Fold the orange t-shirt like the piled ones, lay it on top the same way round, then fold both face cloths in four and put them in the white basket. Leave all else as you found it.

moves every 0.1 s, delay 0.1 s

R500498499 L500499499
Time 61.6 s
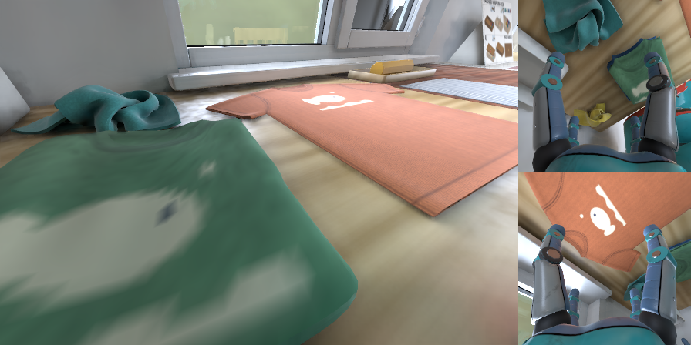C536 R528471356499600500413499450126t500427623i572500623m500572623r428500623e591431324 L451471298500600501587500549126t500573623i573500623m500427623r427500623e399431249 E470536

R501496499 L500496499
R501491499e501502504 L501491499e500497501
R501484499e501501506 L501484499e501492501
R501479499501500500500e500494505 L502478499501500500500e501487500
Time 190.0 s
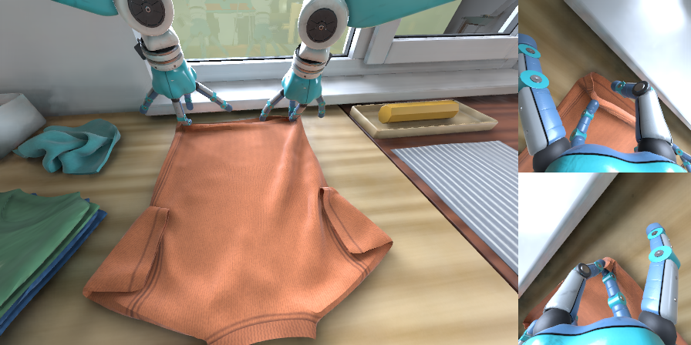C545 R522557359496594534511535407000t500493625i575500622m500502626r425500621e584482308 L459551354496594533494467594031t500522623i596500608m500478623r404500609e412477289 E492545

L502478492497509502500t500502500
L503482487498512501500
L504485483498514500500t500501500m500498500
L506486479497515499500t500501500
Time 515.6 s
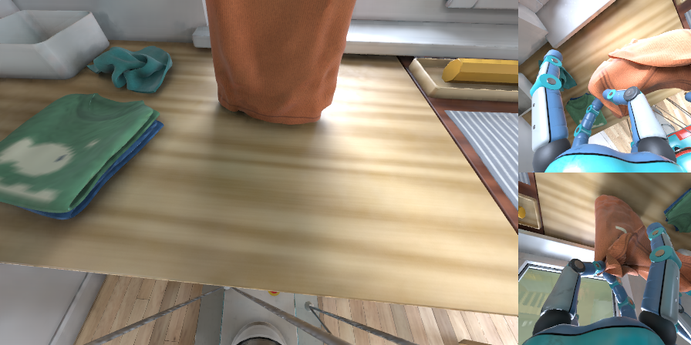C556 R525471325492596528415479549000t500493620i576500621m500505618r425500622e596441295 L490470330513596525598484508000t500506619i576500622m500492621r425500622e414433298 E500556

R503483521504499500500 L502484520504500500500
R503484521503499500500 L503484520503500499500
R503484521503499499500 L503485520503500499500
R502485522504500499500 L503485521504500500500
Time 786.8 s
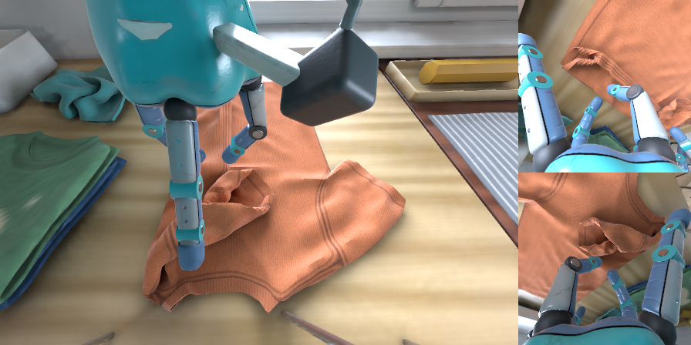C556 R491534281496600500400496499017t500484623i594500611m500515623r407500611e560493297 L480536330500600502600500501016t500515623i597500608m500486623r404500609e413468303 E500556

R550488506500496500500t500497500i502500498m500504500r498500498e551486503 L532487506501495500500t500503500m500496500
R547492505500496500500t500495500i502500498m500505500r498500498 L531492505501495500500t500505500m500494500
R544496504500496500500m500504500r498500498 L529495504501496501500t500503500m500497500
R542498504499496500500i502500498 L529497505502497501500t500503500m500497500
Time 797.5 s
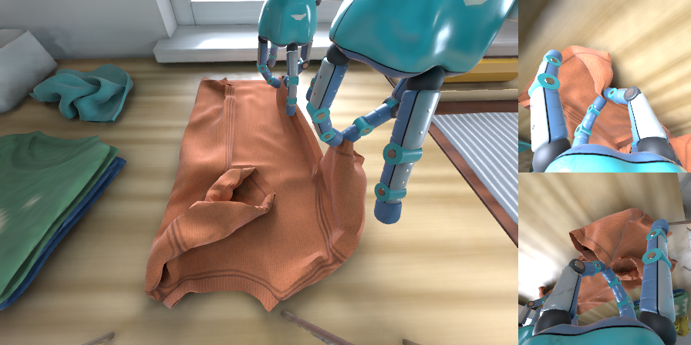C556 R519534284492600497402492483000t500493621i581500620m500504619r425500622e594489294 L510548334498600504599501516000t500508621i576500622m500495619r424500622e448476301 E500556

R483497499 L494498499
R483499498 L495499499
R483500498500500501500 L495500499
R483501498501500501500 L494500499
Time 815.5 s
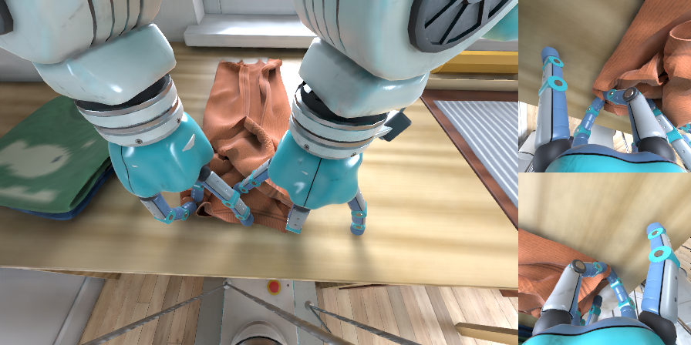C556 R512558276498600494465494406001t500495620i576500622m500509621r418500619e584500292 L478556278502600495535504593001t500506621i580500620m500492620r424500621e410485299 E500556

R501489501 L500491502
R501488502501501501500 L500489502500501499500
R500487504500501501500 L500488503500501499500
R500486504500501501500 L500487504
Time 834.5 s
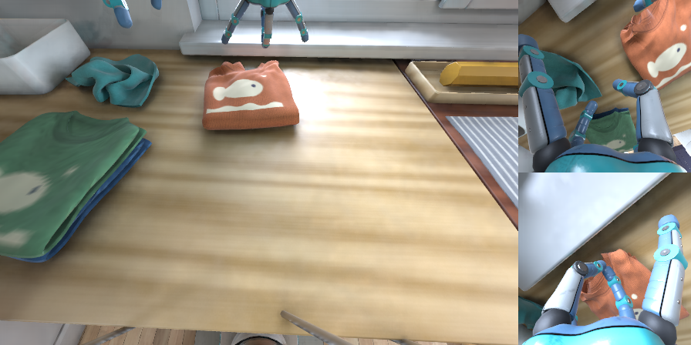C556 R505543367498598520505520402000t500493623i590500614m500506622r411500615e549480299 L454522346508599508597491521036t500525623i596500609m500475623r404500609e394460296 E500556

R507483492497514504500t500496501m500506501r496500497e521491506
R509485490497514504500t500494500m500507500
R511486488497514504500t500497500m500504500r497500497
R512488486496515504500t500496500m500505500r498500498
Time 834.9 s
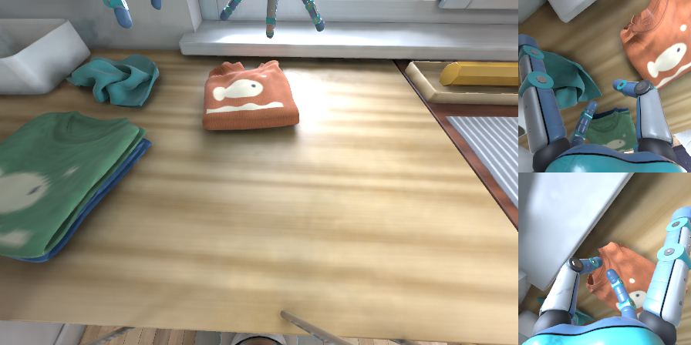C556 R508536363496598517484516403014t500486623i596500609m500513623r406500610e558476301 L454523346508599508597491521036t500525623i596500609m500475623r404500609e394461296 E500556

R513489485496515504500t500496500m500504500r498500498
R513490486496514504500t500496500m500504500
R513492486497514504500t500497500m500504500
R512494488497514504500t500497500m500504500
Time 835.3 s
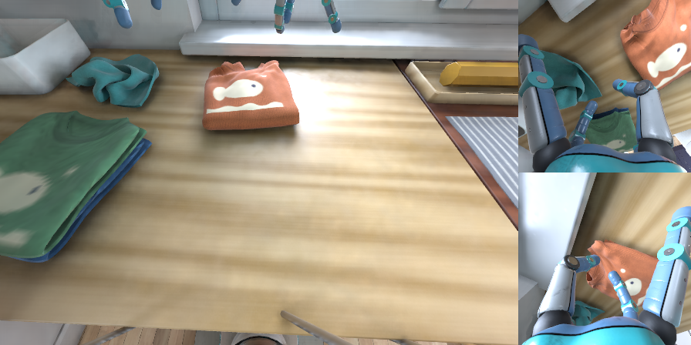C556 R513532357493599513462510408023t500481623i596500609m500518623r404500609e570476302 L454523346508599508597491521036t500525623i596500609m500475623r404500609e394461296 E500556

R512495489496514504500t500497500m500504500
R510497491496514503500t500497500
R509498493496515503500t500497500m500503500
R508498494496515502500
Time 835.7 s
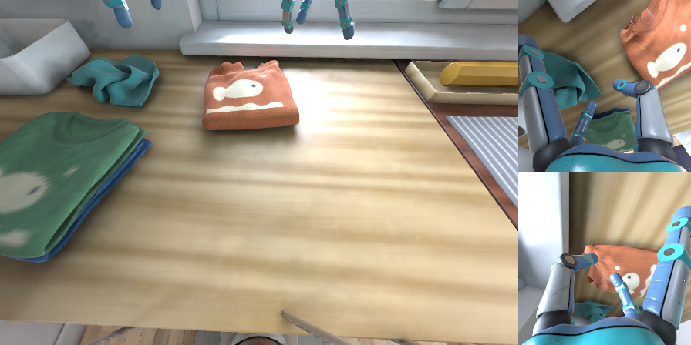C556 R518531353490599510443503418030t500478623i596500609m500522623r404500608e578477301 L454523346508599508597491521036t500525623i596500609m500475623r404500609e394461296 E500556

R508499494496514502500t500498500m500502500
R507499494496514502500
R507498495496514502500t500498500m500502500
R506498495496513502500t500499500
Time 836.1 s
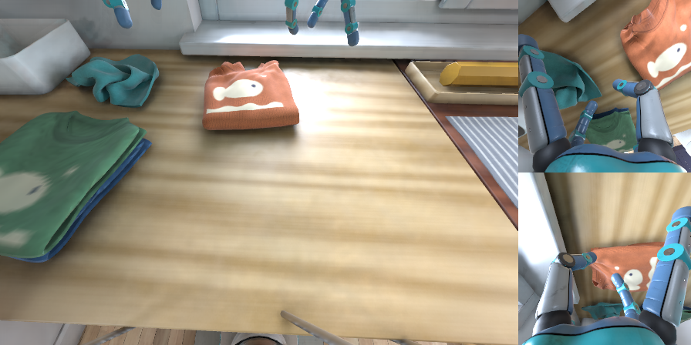C556 R521531351489599507426496433035t500476623i596500609m500524623r404500608e582478301 L454523346508599508597491521036t500525623i596500609m500475623r404500609e394461296 E500556

R505499496497511502500t500499500e507498499
R504499497498508502500e505499500
R503498498498506501500
hold
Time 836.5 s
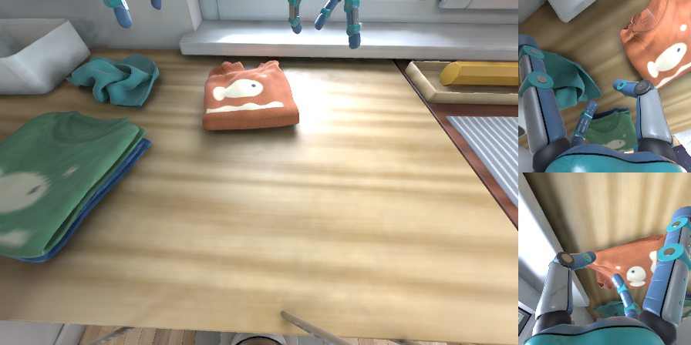C556 R523531350487599504417491445037t500474623i596500609m500525623r404500608e585478300 L454522346508599508597491521036t500525623i596500609m500475623r404500609e394460296 E500556

R500498500500501500500
hold
hold
R499499499499500500500 L505500500500502500500
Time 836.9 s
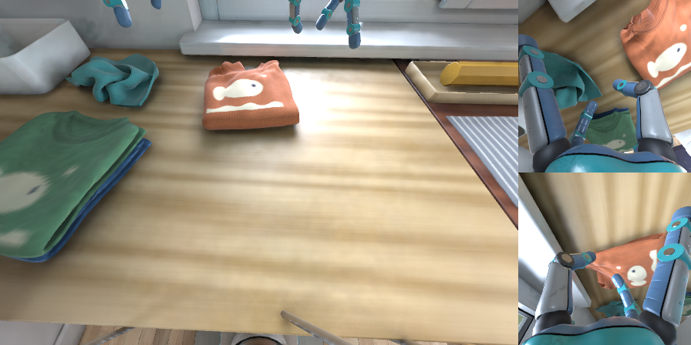C556 R523531350487599504416491446037t500474623i596500609m500525623r404500608e585478300 L454522346508599508597491521036t500525623i596500609m500475623r404500609e394460296 E500556

R498500499499501500500 L510502501499505500500
R496501500498501500500 L515504503498508499500
R495502500497502500500 L519506504498509499500
R494504500496502499500 L521510504498511499500
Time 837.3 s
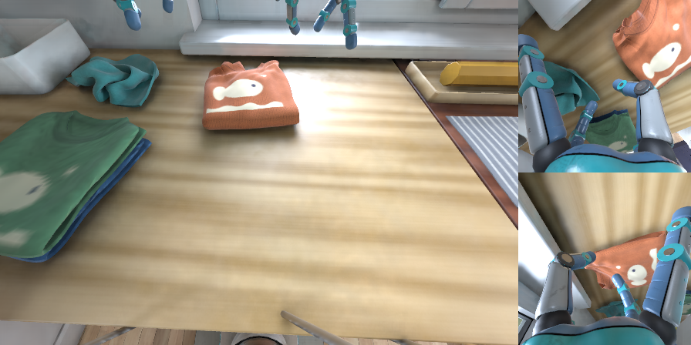C556 R522532350487599502415489448037t500474623i596500609m500525623r404500608e583478300 L458524347509599506599490513036t500525623i596500609m500475623r404500609e397462298 E500556

R493507500496502499500 L522513504497513498500t500501500m500499500
R492509500496502500500 L521516504497514498500
R491510500496502500500 L520518504498514499500
R491512500 L518519503499514499500
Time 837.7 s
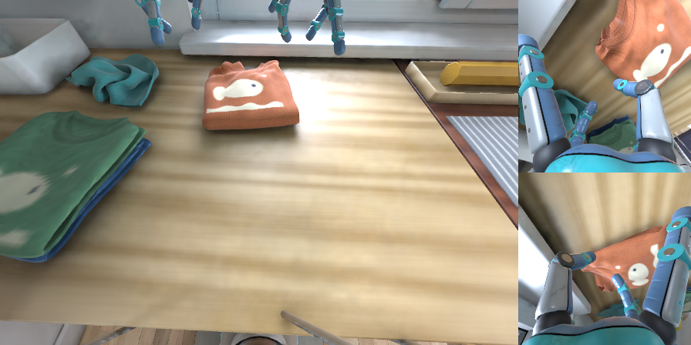C556 R519536350487599495414487451037t500474623i596500609m500525623r404500608e578480301 L468531349511599499599489494038t500525623i596500609m500475623r404500609e407467301 E500556

R491513501499501500500 L515521503500513498500
R492514501 L511521502500511498500
R492514500 L508520502500509499500
R493512500 L506516501501507499500
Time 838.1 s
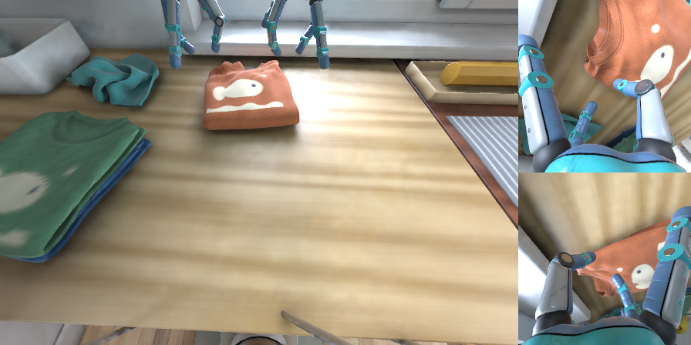C556 R515542351487599494413486453037t500474623i596500609m500525623r404500608e571482301 L474540350513599496596486476038t500526623i596500609m500474623r404500609e415473302 E500556

R495508500 L504512500501505500500
R497504499
L501500499500501500500
hold
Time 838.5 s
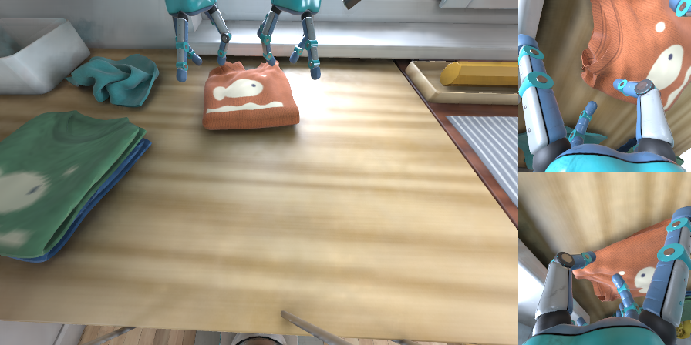C556 R513546351487599494413486453037t500474623i596500609m500525623r404500608e568484300 L475545351513599496594486470038t500526623i596500609m500474623r404500609e419477302 E500556

hold
R500499500 L500501499
R500502499t500499500m500501500 L500503499
R499504499 L500505499
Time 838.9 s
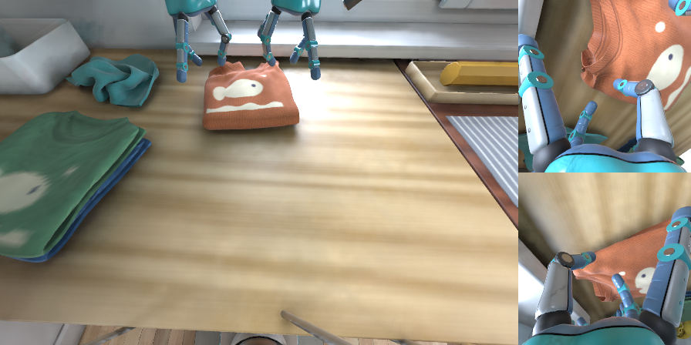C556 R513546351487599494413486453037t500474623i596500609m500525623r404500608e568484300 L475546351513599495594486470038t500526623i596500609m500474623r404500609e419477302 E500556

R499506499500500499500t500498500m500502500 L500506500t500501500m500499500
R498507499t500499500 L501508499
R498509498t500499500 L502509499
R499510498 L502510499
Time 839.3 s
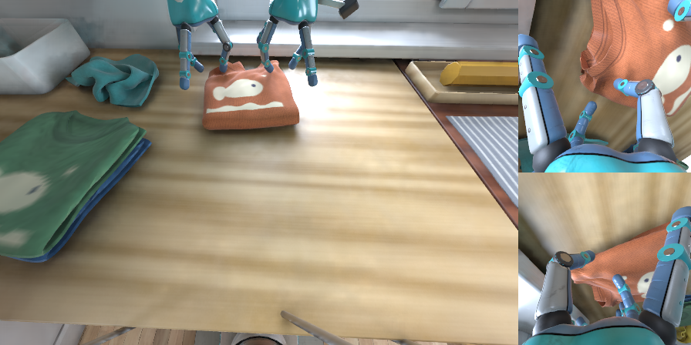C556 R512549351488599494413486453041t500473623i596500609m500527623r404500608e566486300 L476549351513599495594486470040t500526623i596500609m500474624r404500609e420479302 E500556

R499510499 L501509499501500500500
R498508499 L501508499
R497506499 L501507499
R499505500 L501505499
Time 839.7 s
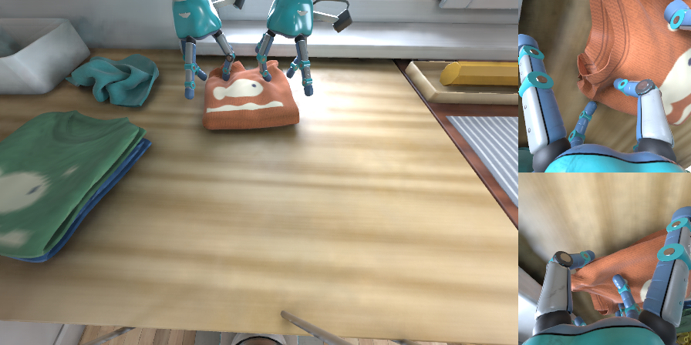C556 R512554351488599494413487453041t500472623i596500609m500527623r404500608e564488299 L476554351513599496594486470040t500526623i596500609m500474624r404500609e421481302 E500556

R499504500 L501504499
hold
hold
R500499499m500501501
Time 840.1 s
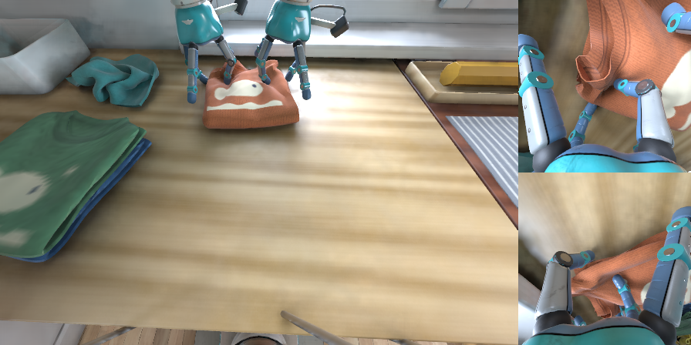C556 R511556351488599494413486453041t500472623i596500609m500527623r404500608e562489299 L477555351513599496594486470039t500526623i596500609m500474623r404500609e422483302 E500556

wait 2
Lt500501500
Rm500502501
R500500499 L500500499
hold
R500500499 L500501499
R500501499
hold
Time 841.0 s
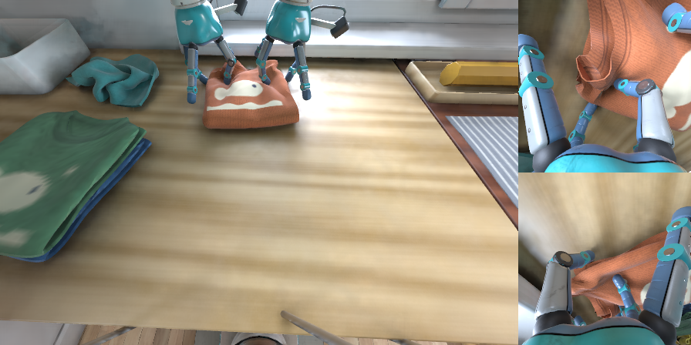C556 R512556351488599494413486453041t500472623i596500609m500527623r404500608e563489299 L476556351513599496594486470040t500527623i596500609m500474623r404500609e422483302 E500556

Lm500499500
Rm500502501
R499501499 L500501499
hold
Rm500503501
hold
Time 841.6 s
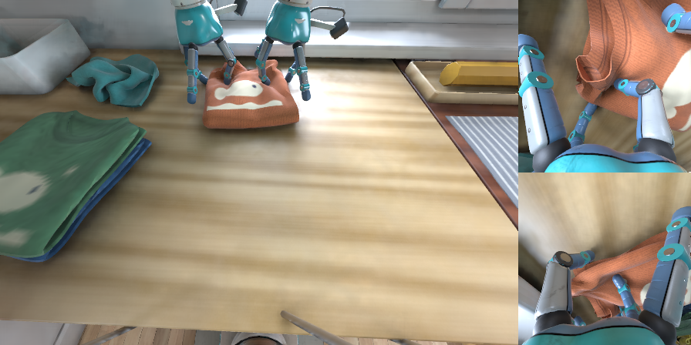C556 R511556351488599494413486453041t500472623i596500609m500527623r404500608e562489299 L476556351513599496594486470040t500527623i596500609m500474623r404500609e422483302 E500556

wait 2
Rm500504501
Lm500498501
Rt500502500m500501501 Lt500499500m500500501
Rt500504499i499500500m500496499r501500501 L501501499t500497499m500504499
Rt500501500i500500499m500500501r500500501 Lt500491497i498500501m500512496r502500502
Rt500503499i501500500m500497499 Lt500486494i496500504m500520491r505500504
R500501499t500509496i499500501m500487495r503500502 Lt500480491i495500504m500527485r506500505
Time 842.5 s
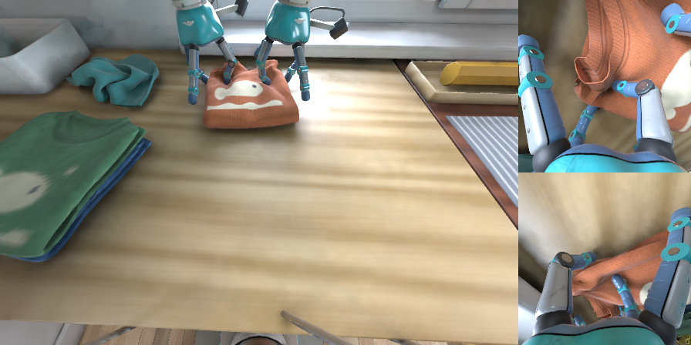C556 R511556351488599494413486453037t500475623i595500609m500526622r403500608e562489299 L477556351513599496594486470028t500522621i594500610m500481621r405500610e422483302 E500556

Rt500501500i501500500m500500501r500500499 L500500499i495500504m500520489r506500504
Rt500505498i498500502m500491497r500500499 L500500499t500493498i495500504m500507498r505500504
R501501500t500510496i495500504m500484493r501500500 L500500500t500499501i495500504m500499503r506500504
Rt500512495m500483492r503500503 L500501500t500500502i494500504m500497504r506500504
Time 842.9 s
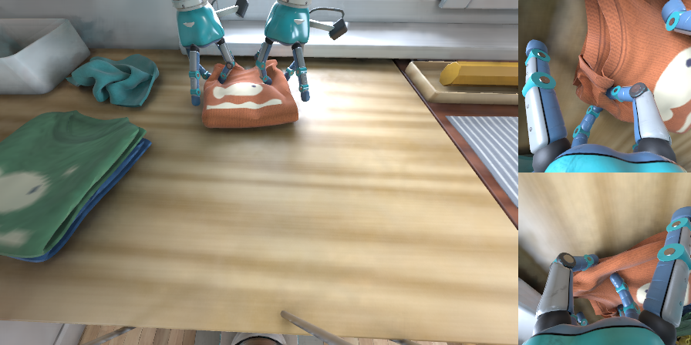C556 R511556350488599494413486453025t500481621i595500609m500520620r408500612e562489298 L477556351513599496594486470003t500511618i589500615m500495615r411500615e422483302 E500556

Rt500507498i495500504m500489496r504500503 Lt500499502m500496504
R500500500t500500502i495500504m500499502r503500502 Lt500499502i498500501m500497504r504500502
Rt500497503i494500504m500505505r503500502 Lt500500502i499500500m500498503r502500501
R500501500t500497503i494500504m500506505r503500502 Lt500501502m500498502
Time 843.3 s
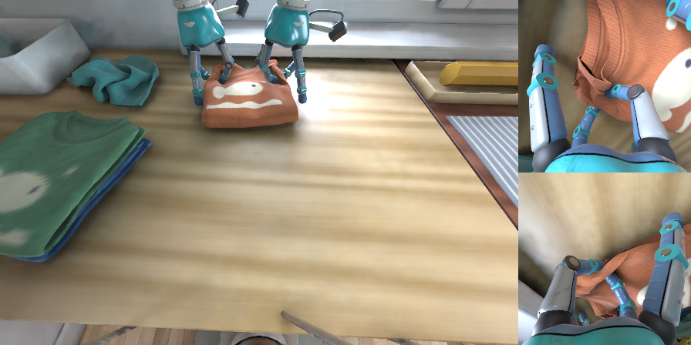C556 R511557351488599494413486453006t500488619i589500614m500508617r413500616e562490298 L477556351514599496594486470007t500511620i584500618m500491620r418500619e423483302 E500556

Ri494500504 Lt500502502i502500499r496500498
Ri497500502m500505504r500500499 Li504500497m500498501r494500496
Rt500500501i501500500r498500498 Lt500503502i505500496r494500496
R499502499t500499501i504500498m500506504 L499501499i505500496m500498501r495500496
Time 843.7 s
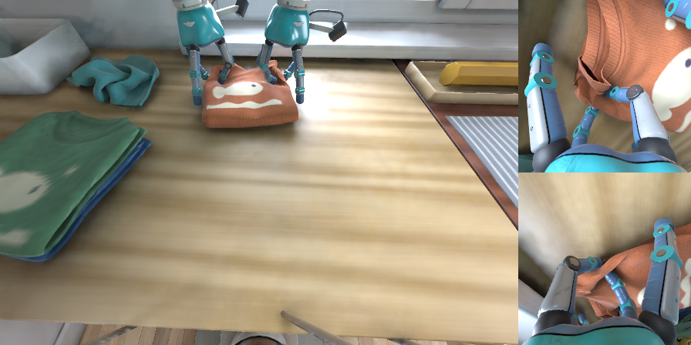C556 R511557351488599494413487453009t500487621i583500618m500509618r415500617e562490298 L477556351514599496594486470008t500510621i586500616m500489621r414500617e423483302 E500556

Rt500498501i504500497m500507504r496500498 Lt500504502i505500497m500498501r496500497
R499501499t500495501i506500495m500510504r494500496 Lt500507502i506500496m500494501r495500496
Rt500492502i507500494m500512505r492500494 Lt500510502i506500496m500492501r494500495
Rt500492502m500513505r495500496 L501501499t500510502i504500496m500492501r494500495
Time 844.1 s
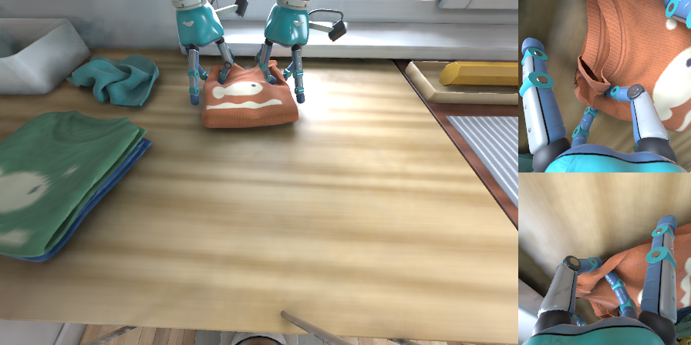C556 R511557351488599494413487453012t500484622i587500616m500510619r409500613e561489298 L477556351513599496594486470014t500512621i593500612m500485622r409500612e422483302 E500556

Rt500494501m500513505 L501501499t500510503
R500501498t500494501m500514505r497500497 Lt500509503i502500498
Rm500514505 Lt500508503
Rt500498501i506500494m500510504 Lt500505503i503500497m500499501
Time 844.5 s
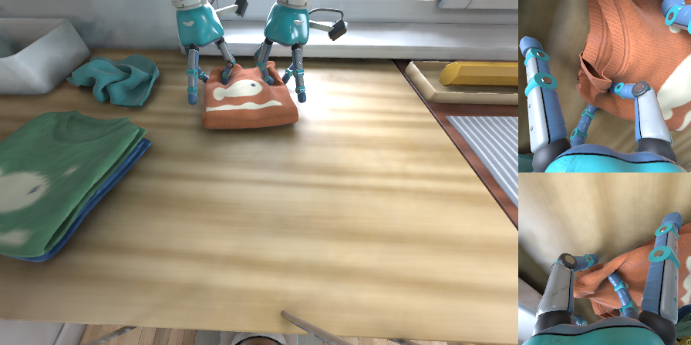C556 R511557351488599494413487453025t500479623i590500614m500518621r405500610e562489298 L477556351513599496594486470026t500519622i594500611m500480623r404500608e422483302 E500556

Rt500503500i506500495m500500501r499500499 Lt500500501i502500498m500503499r500500501
Rt500510496i504500497m500488495r500500499 L501501499t500494497i500500499m500511495r503500503
R499501499t500517492i499500500m500478489r502500502 Lt500500501i502500499m500500501r501500500
Rt500516492i495500504m500479489r504500503 Li503500497m500498502
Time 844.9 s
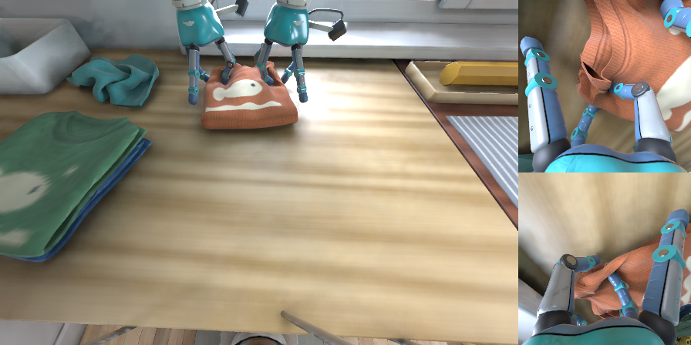C556 R511557350488599494413486453015t500485621i593500611m500513619r408500612e562489298 L477556351514599496594486470018t500517621i593500612m500486621r405500610e422483302 E500556

R500500499t500493504i498500502m500510506r502500501 L500501499t500498500i503500497m500503499
R500500499t500494504i505500496m500508506r495500495 Lt500489495i499500501m500518490r500500499
R500501499t500500501i503500498m500500502r498500498 L501501499t500484491i495500504m500524485r502500502
Rt500506498i498500501m500496500r505500503 Lt500490495m500515492r504500503
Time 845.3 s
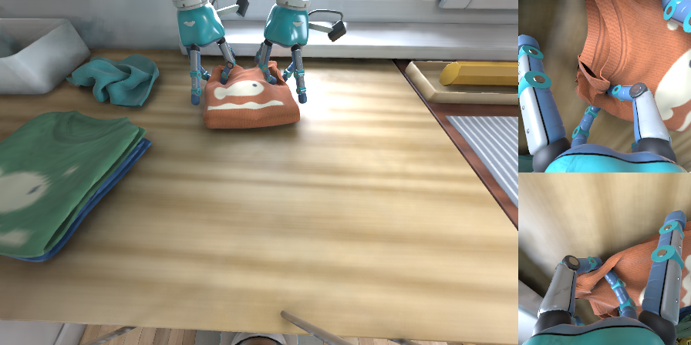C556 R511557350488599494413487453010t500485621i593500612m500509618r408500612e562490298 L477556351514599496594486470006t500512619i595500610m500493618r409500613e423483302 E500556

Rt500496502i503500497m500511506r496500497 Lt500496499i495500504m500505499r504500503
Rm500515507r495500497 L499501499t500499501i495500504m500501501r504500503
R500499500t500493503m500518507 L500499500i494500504r504500503
Rm500518507r498500498 Lt500497499i494500504m500503499
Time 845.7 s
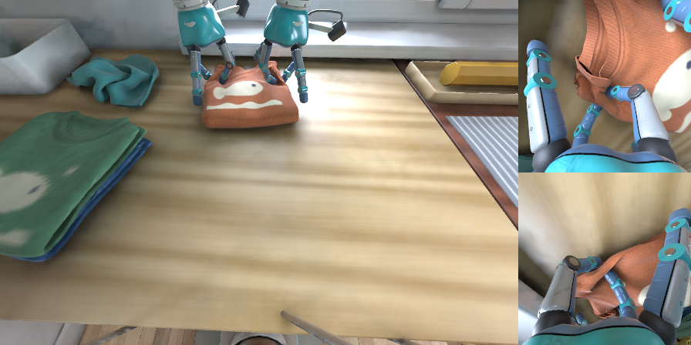C556 R511557351488599494413487453013t500484622i595500610m500510620r405500609e562490298 L477556351513599496594486470004t500511620i588500615m500494618r413500616e423483302 E500556

Rm500517506 Lt500496499i495500503r502500501
Rr498500498 L500500499i495500503
Rm500513504
Rt500501499m500512504r498500498 Lt500499500i497500502m500501500
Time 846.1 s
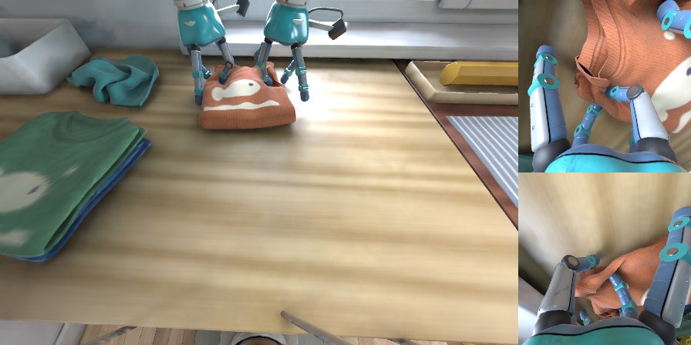C556 R511556351488599494413486453024t500481624i596500608m500519623r406500611e562489298 L477556351513599496594486470003t500511621i582500619m500494619r418500619e423483302 E500556

Lt500500501i499500500m500499501r496500497
Rm500509504 Lt500501501i502500499m500498502r494500496
Li503500498m500497502r492500495
Rm500508503r498500498 Lt500502501i505500497r491500494
Rm500507503 Li506500496m500498501r492500494
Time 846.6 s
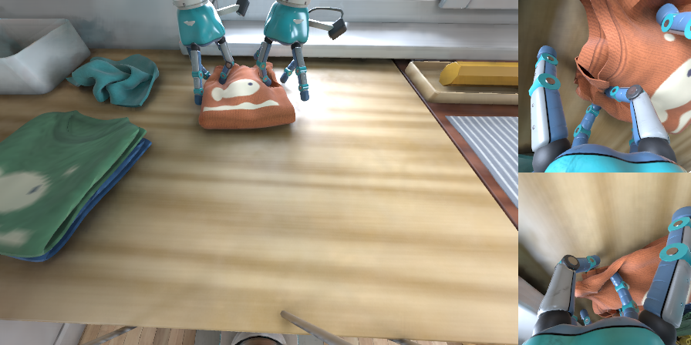C556 R511556351488599494413486453025t500482623i596500608m500521624r407500611e562489299 L477556351513599496594486470007t500511621i582500619m500491621r415500618e423483302 E500556

Li506500496r494500495
Rm500506503r498500498 Li506500496m500499501r495500496
Lt500499500i504500497m500504498
Rr498500498 Lt500495498i499500500m500510495r498500498
